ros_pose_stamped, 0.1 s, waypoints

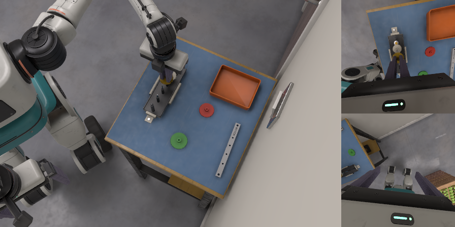R 367 62 1100, 0 0 -100, 0 -100 0, 128. L 189 507 887, 0 0 -100, 86 51 0, 10. Base. Camera 616 292 1950, -28 14 -95, 53 85 -3
right_pose: {position: {x: 0.3671, y: 0.0617, z: 1.0997}, orientation: {x: -1.000, y: 0.000, z: 0.000, w: 0.000}}
right_gripper: {position: 0.1280}
left_pose: {position: {x: 0.1894, y: 0.5070, z: 0.8870}, orientation: {x: 0.496, y: 0.868, z: 0.000, w: 0.002}}
left_gripper: {position: 0.0102}
base: {forward: 0.0000, left: 0.0000, turn_left: 0.000}

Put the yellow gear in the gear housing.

right_pose: {position: {x: 0.3672, y: 0.0617, z: 1.0997}, orientation: {x: -1.000, y: 0.000, z: 0.000, w: 0.000}}
left_pose: {position: {x: 0.1895, y: 0.5072, z: 0.8842}, orientation: {x: 0.495, y: 0.869, z: 0.000, w: -0.002}}
left_gripper: {position: 0.0003}
base: {forward: 0.0001, left: 0.0000, turn_left: 0.000}
